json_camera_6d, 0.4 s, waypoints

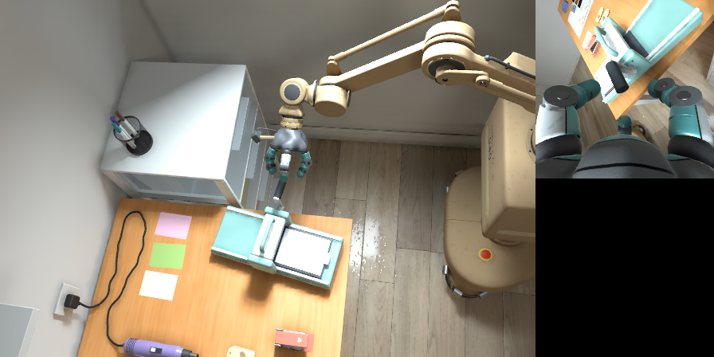R 51 -20 1381, -10 96 25, 14 -23 96, 68, tips 0 -46 120, 38 22 120, -37 22 120. Camera 1419, -16 -38 -91
{"arm": {"position": [0.051, -0.020, 1.381], "rotation": [-0.985, -0.130, 0.114, 0.142, -0.232, 0.962], "gripper": 0.068, "thumb": [0.000, -0.046, 0.120], "index": [0.038, 0.022, 0.120], "middle": [-0.037, 0.022, 0.120]}}

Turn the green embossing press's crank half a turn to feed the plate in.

{"arm": {"position": [0.075, -0.080, 1.378], "rotation": [-0.985, -0.127, 0.114, 0.141, -0.232, 0.962], "gripper": 0.075, "thumb": [0.000, -0.047, 0.120], "index": [0.042, 0.024, 0.120], "middle": [-0.041, 0.024, 0.120]}}
